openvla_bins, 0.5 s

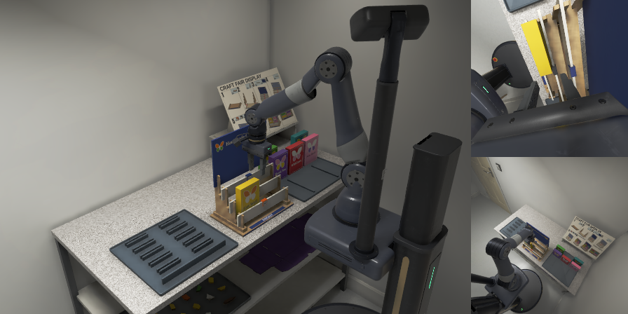R 81 47 1647, 3 88 47, -71 -32 64, 46. Base. Camera 1821, -2 -89 -46

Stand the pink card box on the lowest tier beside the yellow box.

187 97 193 128 128 128 107 128 128 128
